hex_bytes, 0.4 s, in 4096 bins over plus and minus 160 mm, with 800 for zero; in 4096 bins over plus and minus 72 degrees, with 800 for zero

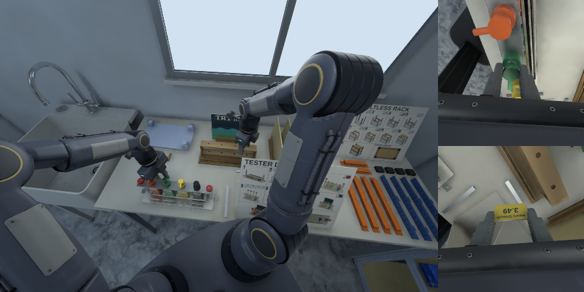R 112 591 447, 0 100 -1, 58 1 81, 47. L -228 640 318, 20 97 -14, 37 6 93, 23. Base. Head -25 52. Camera 799, 0 79 61, 100 0 0

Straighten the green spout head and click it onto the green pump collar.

8008008008008008009F67DB7F976A80A816838DE1800800800800800
